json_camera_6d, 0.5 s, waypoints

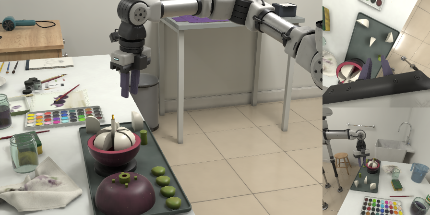R -88 -45 1235, -7 90 43, 63 -29 72, 26. Camera 568, -1 -93 -37
{"arm": {"position": [-0.088, -0.045, 1.235], "rotation": [-0.771, -0.322, 0.549, 0.632, -0.289, 0.719], "gripper": 0.026}}

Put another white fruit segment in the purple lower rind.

{"arm": {"position": [-0.083, -0.019, 1.341], "rotation": [-0.588, -0.388, 0.710, 0.807, -0.225, 0.546], "gripper": 0.026}}
